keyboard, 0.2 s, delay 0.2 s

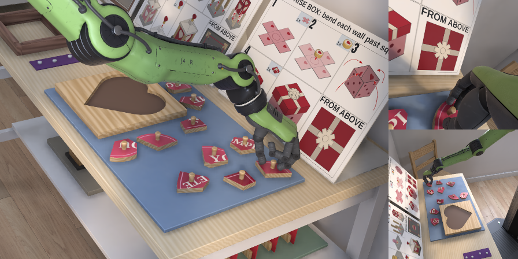R 228 758 1085, 0 100 0, 98 0 -18, 22, tips 15 28 125, 24 65 125, 6 65 126, -10 40 66. Base. Camera 795, 5 54 84, 100 -9 0

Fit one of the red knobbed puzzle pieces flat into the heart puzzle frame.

-
